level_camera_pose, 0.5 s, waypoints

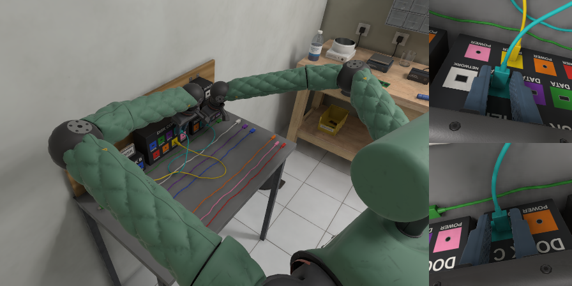R -15 828 1104, -28 93 22, -63 0 -78, 24. L -120 770 973, -26 94 21, -63 0 -78, 24. Camera 875, 2 65 76, 100 -3 0
R496707526472593522437500422024 L470692493474594521437500422024

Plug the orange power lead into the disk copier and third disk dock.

R504701522475594525430500428024 L474687487471594520444500417024
